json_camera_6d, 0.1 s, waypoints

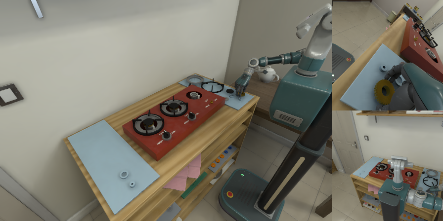R 563 -130 1247, 4 79 61, -74 43 -52, 60, tips 15 9 124, 24 84 125, 6 84 125, -10 40 66, -22 39 59. Base. Camera 1558, -4 -79 -61
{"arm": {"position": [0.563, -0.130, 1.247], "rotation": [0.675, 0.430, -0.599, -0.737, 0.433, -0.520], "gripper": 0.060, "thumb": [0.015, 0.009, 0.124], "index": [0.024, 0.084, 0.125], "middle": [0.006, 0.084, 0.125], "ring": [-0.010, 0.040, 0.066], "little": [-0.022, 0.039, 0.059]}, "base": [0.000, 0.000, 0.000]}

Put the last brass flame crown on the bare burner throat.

{"arm": {"position": [0.563, -0.131, 1.247], "rotation": [0.675, 0.431, -0.599, -0.737, 0.433, -0.520], "gripper": 0.045, "thumb": [0.015, 0.016, 0.124], "index": [0.024, 0.075, 0.125], "middle": [0.006, 0.076, 0.125], "ring": [-0.010, 0.040, 0.066], "little": [-0.021, 0.039, 0.058]}, "base": [0.000, 0.000, 0.000]}
